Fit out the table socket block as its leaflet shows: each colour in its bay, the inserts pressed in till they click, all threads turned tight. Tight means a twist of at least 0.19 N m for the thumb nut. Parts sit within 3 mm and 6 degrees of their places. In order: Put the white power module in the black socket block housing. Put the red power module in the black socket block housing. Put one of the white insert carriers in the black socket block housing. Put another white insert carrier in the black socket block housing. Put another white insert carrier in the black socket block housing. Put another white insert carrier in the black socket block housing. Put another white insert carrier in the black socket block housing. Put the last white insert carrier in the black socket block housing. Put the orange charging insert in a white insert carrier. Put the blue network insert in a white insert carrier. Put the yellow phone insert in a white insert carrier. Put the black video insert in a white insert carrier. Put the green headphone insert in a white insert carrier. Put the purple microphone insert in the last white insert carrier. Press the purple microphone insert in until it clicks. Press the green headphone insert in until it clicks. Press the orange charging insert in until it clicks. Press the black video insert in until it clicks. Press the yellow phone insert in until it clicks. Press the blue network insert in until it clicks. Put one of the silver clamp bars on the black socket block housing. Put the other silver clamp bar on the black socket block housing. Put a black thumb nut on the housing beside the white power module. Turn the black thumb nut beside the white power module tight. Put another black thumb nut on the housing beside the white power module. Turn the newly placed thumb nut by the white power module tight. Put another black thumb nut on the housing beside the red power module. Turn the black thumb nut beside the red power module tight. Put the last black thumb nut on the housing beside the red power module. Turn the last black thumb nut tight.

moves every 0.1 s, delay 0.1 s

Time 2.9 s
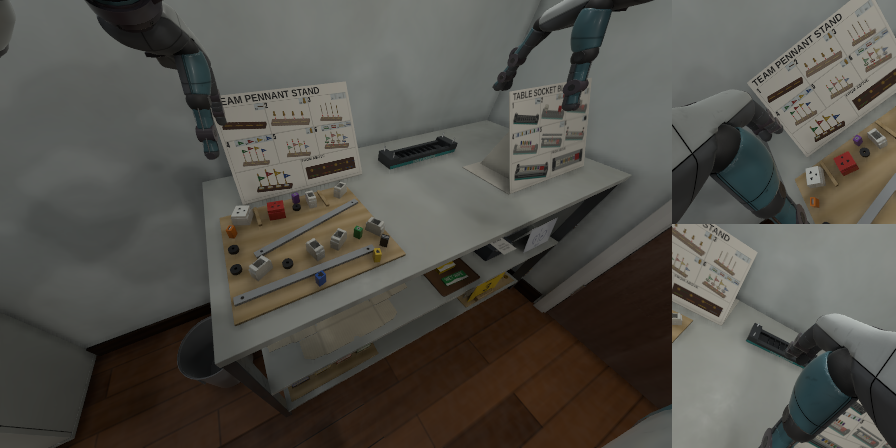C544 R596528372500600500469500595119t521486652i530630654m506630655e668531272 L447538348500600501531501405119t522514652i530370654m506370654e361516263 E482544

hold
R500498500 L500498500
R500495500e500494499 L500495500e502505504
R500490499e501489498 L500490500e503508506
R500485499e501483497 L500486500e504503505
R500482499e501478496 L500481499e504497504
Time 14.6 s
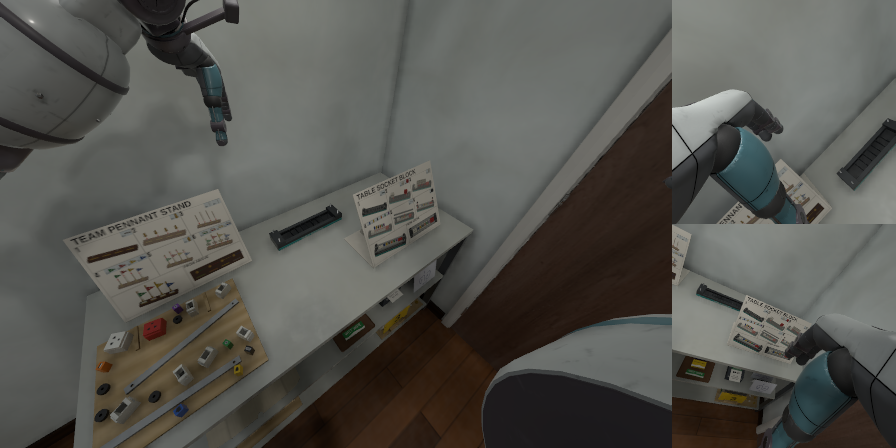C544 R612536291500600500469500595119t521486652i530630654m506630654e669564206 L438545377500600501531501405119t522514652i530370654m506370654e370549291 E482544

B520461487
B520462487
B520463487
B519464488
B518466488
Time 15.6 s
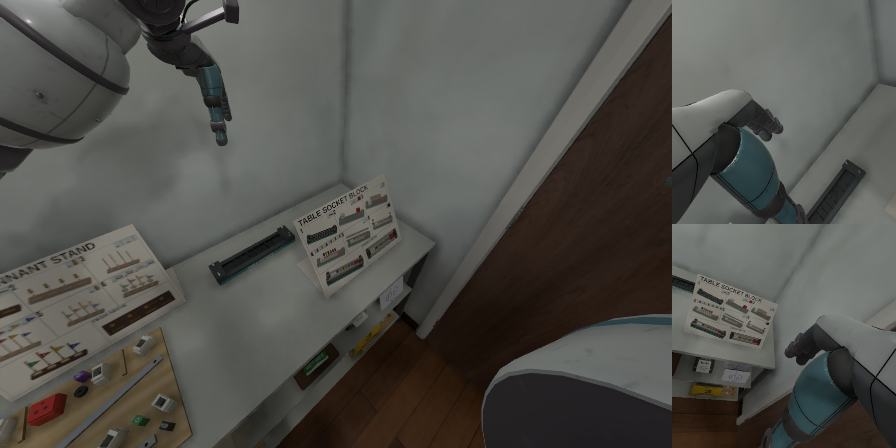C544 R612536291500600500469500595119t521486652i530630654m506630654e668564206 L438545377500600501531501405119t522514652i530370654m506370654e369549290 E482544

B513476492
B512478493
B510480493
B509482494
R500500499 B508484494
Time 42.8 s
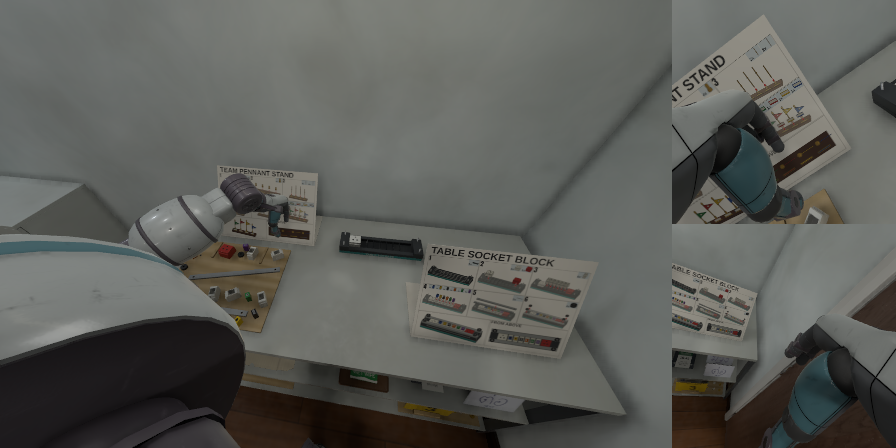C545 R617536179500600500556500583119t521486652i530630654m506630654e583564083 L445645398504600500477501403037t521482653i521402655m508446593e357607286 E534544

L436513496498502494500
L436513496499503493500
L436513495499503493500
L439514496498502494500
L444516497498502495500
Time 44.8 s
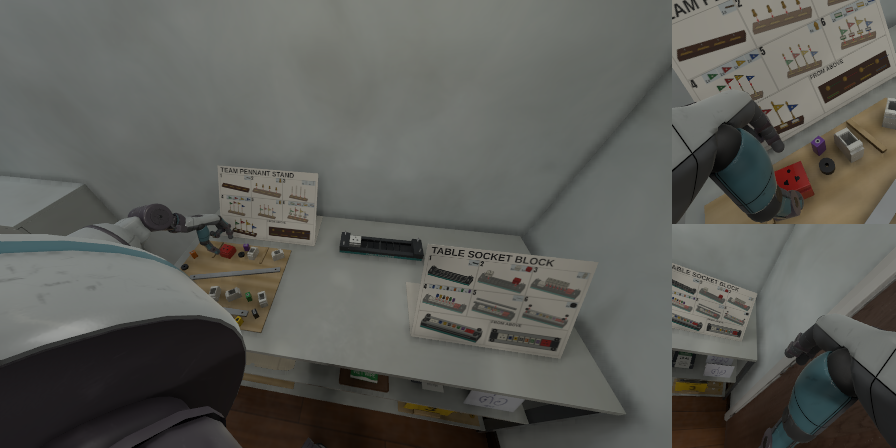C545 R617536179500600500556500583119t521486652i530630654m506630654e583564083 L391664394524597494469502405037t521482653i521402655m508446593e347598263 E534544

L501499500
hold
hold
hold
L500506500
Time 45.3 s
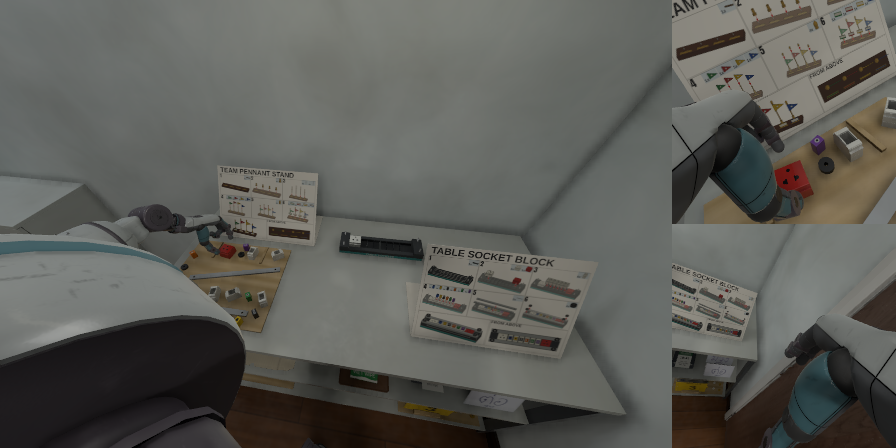C545 R617536180500600500556500583119t521486652i530630654m506630654e583564083 L392664394524597494469502405037t521482653i521402655m508446593e344594264 E534544

L499512499
L499515499
L500515500500499500500
L500512500
L500508500
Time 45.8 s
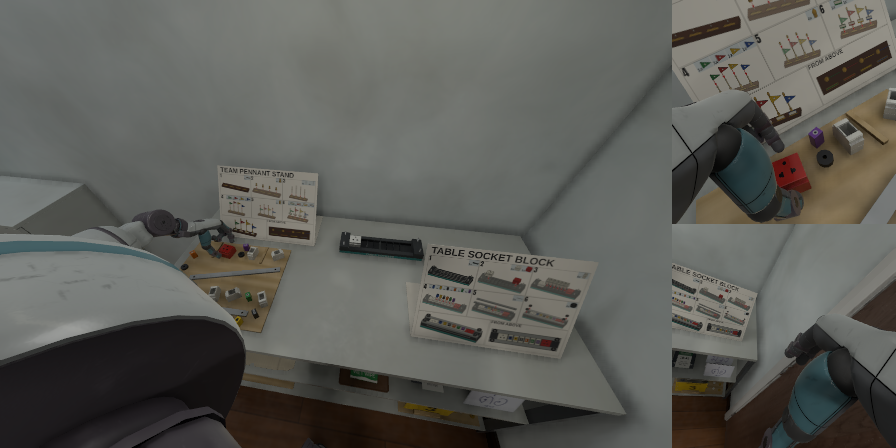C545 R617536180500600500556500583119t521486652i530630654m506630654e583564083 L392670394524597494470501405037t521482653i521402655m508446593e345596264 E534544

L500504500
hold
hold
Lt500498501i500502500
Lt500495500i500505500
Li500505500
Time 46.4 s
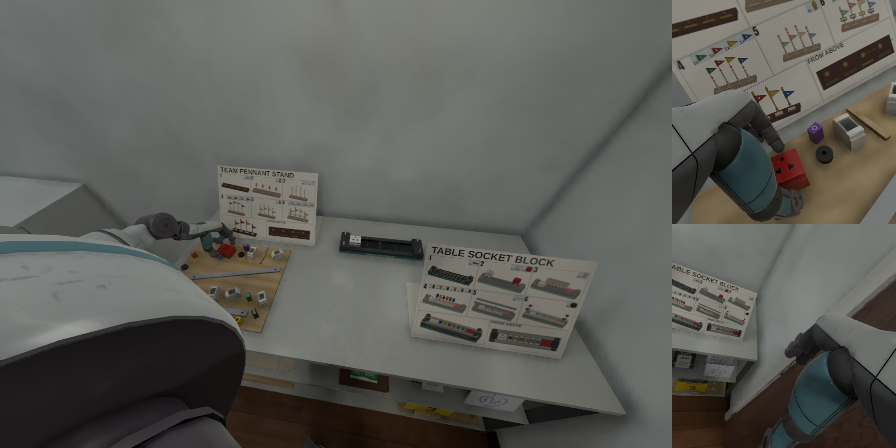C545 R617536180500600500556500583119t521486652i530630654m506630654e583564083 L391672394524597494470501405034t521480653i521404655m508446593e346597264 E534544

Lt500496500i500505500
Lt500497500i501506500
Lt500497500i501506500
Lt500496500i500506500
Lt500496500i500506500
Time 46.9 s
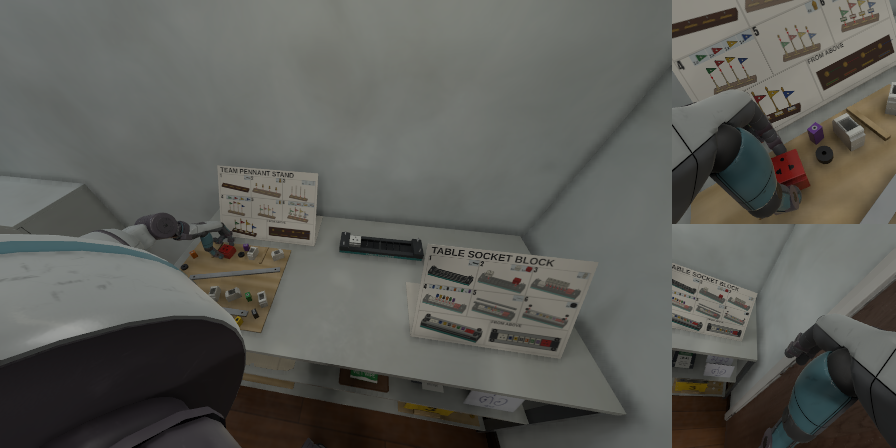C545 R617536180500600500556500583119t521486652i530630654m506630654e583564083 L391672394524597494470501405025t521475653i522412655m509446593e346597264 E534544

Lt500498499i500504499
Lt501492499i501509498m500500497
Lt501485497i502515496m500501496
Lt501483497i502515496m500500496
L500498500t501482497i502516497m500500496
L500489500t502483497m500500496e496492500
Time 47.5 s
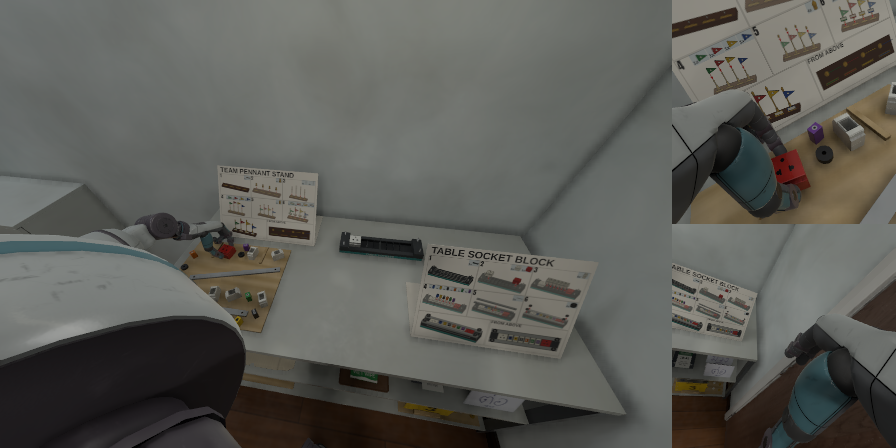C545 R617536180500600500556500583119t521486652i530630654m506630654e583564083 L391672394524597494470501405023t521474653i522414654m509446589e346597264 E534544

L502478500m500500496
L512466500m500500496
L526460500
L543466501500499500500i503517496m500500496
L556479502499498500500
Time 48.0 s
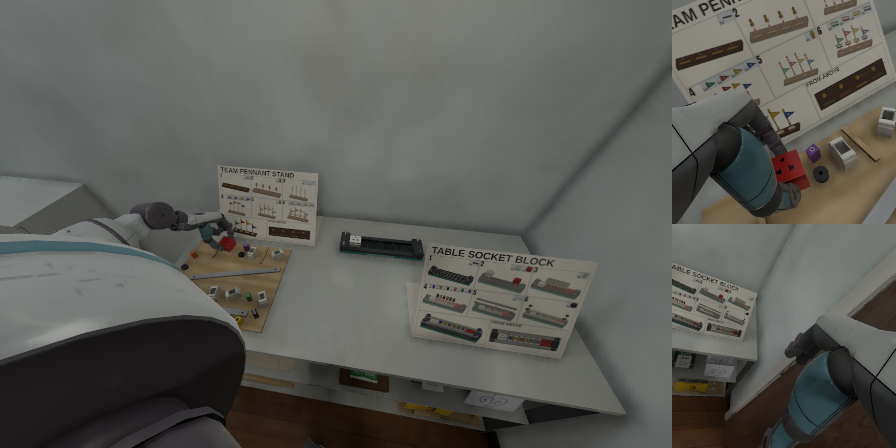C545 R618536180500600500556500583119t521486652i530630654m506630654e583564083 L399657394524597494470502405023t521473653i522414655m509446583e343591265 E534544

L562489502
L563493502500499500500m500498498
L563495501500498499500e507503529
L564495501500498499500
L564495501501498500500
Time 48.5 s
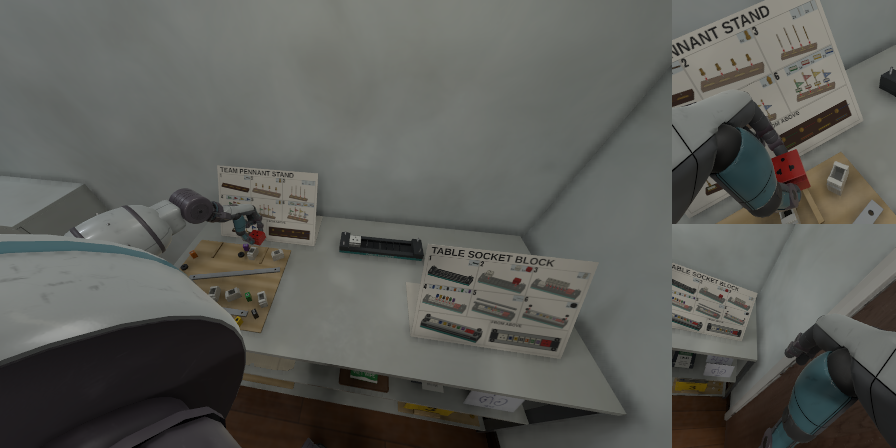C545 R617535179500600500556500583119t521486652i530630654m506630654e583564083 L433651394524597494474500404024t521474653i523414655m509444579e346591280 E534544

L563494502501498500500
L557496501
L552496501500499499500e515499537
L548497500500499499500e516498536
L545499501500499499500e520507531
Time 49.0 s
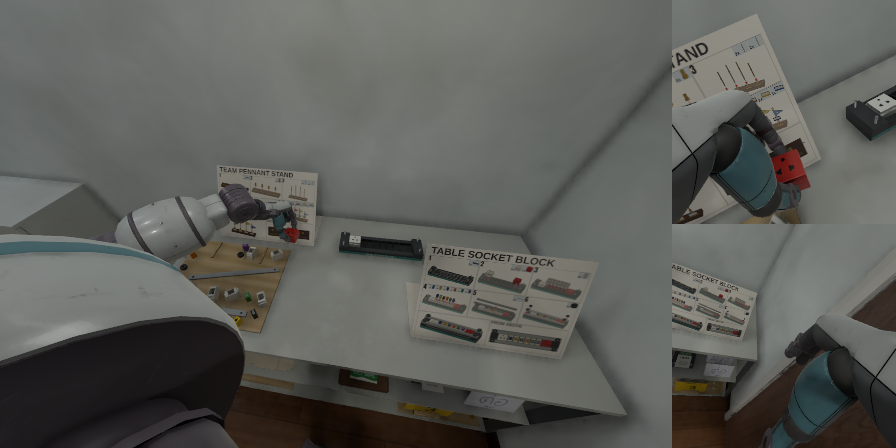C545 R617535179500600500556500583119t521486652i530630654m506630654e583564083 L462649395524597495476501403024t521474653i523414655m509444579e353593297 E534544

L544500501500499499500e524518525
L545499501501499499500
L547502500500498500500
L550502500
L555502501501499500500
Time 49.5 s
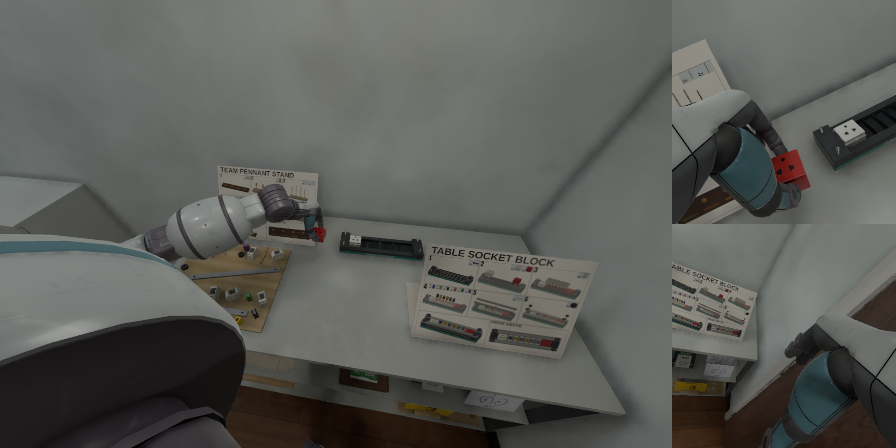C545 R617536180500600500556500583119t521486652i530630654m506630654e583564083 L487649395524597495479501402024t521474653i523414655m509444579e368604312 E534544

L561504501501499499500
L564505501500498499500
L564504501500498500500
L564504500501498500500
L564504500
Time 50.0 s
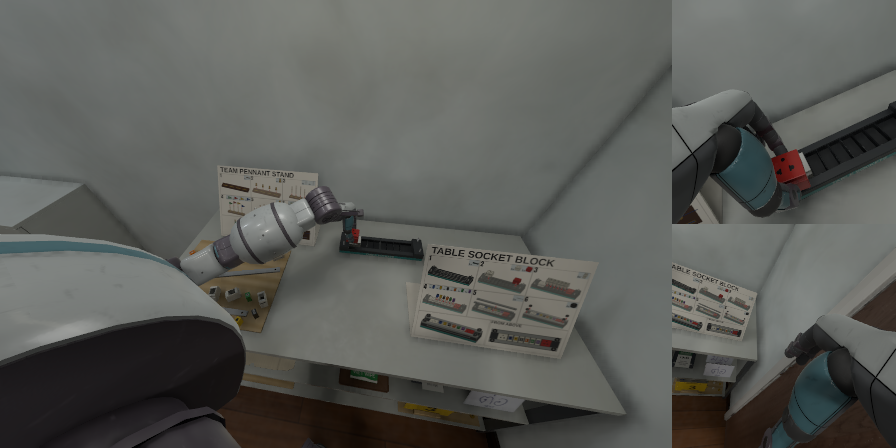C545 R617536179500600500556500583119t521486652i530630654m506630654e583564083 L523651396525597496482501402024t521474653i523414655m509444579e406628323 E534544

L563505500501498500500e562518512
L563504501e561513511
L560505501500498500500e558510507
L555504501e554507505
L545505500501499500500e543505502
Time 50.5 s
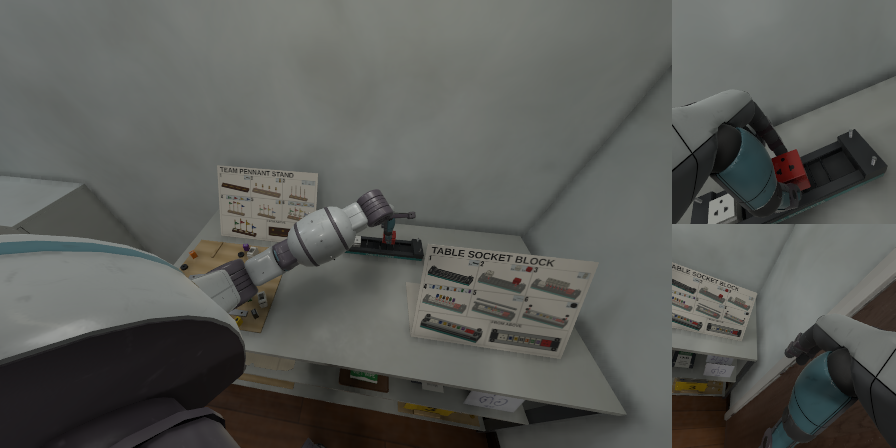C545 R617536179501600500556500583119t521486652i530630654m506630654e583564083 L557653397525597497486500401024t521474653i523414655m509444579e439634329 E534544

L535507500501499499500e533503500
L522507500
L512507500
L504506500500499500500
hold
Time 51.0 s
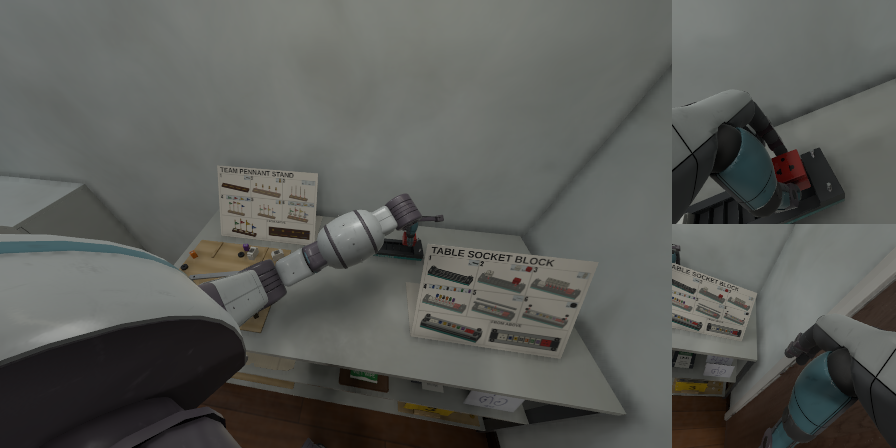C545 R617536179500600500556500583119t521486652i530630654m506630654e583564083 L572657397525597497487501401024t521474653i523414655m509444579e450635329 E534544

hold
L499506501501500498500
L498512502501500496500t503483497i501516496
L497514502500500496500
L498511502
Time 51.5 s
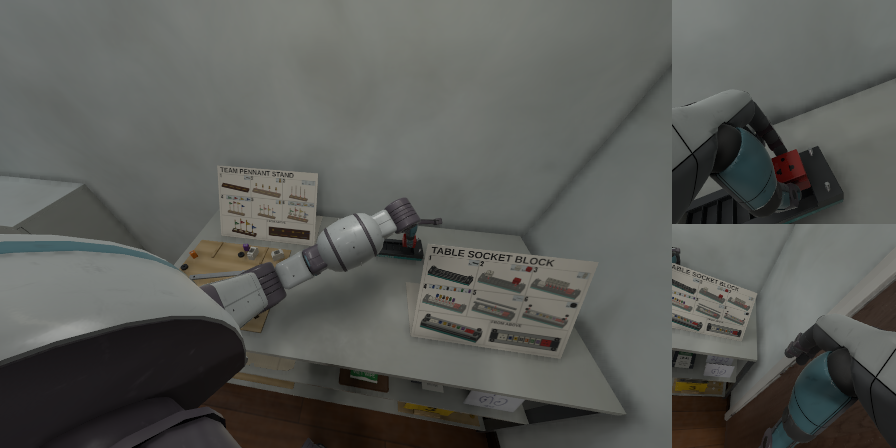C545 R617536179500600500556500583119t521486652i530630654m506630654e583564083 L571660398528596498487502401024t522474653i522414655m509444579e448637326 E534544

L499511500500499499500
L500511500
L500510500
L500509500
L500509499
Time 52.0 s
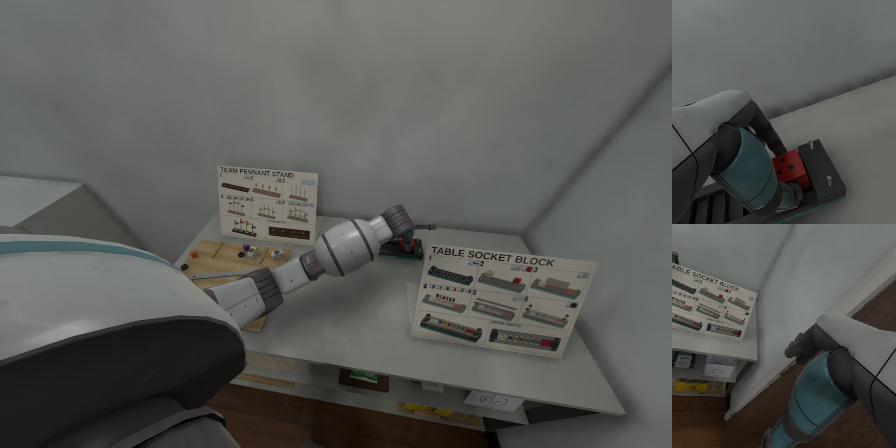C545 R617536179500600500556500583119t521486652i530630654m506630654e583564083 L571666398530595498488502401024t522474653i522414655m509444579e448639325 E534544

L500508499
L500505500
hold
hold
Lt501487497i502512497
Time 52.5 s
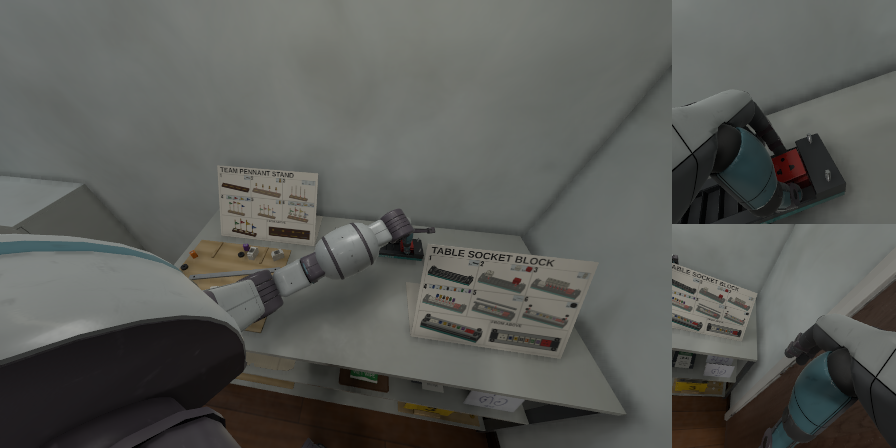C545 R617536179500600500556500583119t521486652i530630654m506630654e583564083 L571669398530595498488502401024t522474653i522414655m509444579e448639324 E534544

Lt500496499i500504499
Lt500501500i500499500
hold
Lt500501500
L500499500t500501500i500499500
L500492500t500503500i499497500
